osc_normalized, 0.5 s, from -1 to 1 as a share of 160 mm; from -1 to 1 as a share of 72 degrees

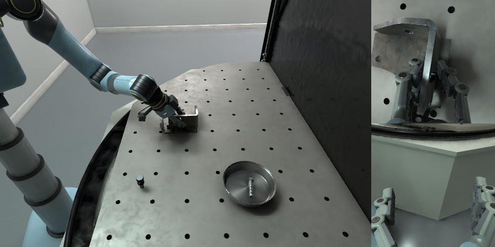R 457 -341 931, 48 81 -34, 88 -47 10, 104. L 466 507 940, 19 53 -83, 78 -59 -20, 9. Camera 956 48 1500, -55 53 -64, 71 71 -2

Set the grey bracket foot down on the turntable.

[-0.001, 0.000, 0.003, 0.000, 0.000, 0.000, -1.00, 0.146, -0.223, 0.205, -0.001, -0.002, -0.079, 1.00]
